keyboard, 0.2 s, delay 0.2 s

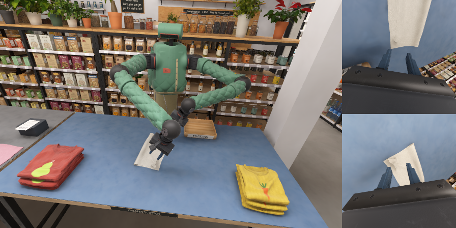R -54 598 630, -35 91 20, -83 -40 38, 40. L 35 600 881, -42 90 14, -83 -44 35, 40. Base. Camera 711, 2 49 87, 100 -5 0

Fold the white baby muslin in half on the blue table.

R> a18 r2 w2 e6 l3 L> r3 s14 k1 e4 l1
